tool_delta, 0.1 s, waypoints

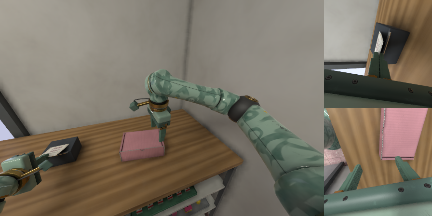R -20 289 364, -6 99 13, -43 -14 89, 78. L -475 374 302, -32 36 88, 13 93 -33, 0. Base. Camera 484, 0 44 90, 100 0 0

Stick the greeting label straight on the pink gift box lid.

R500499500 L502493481499500500500 B500500500
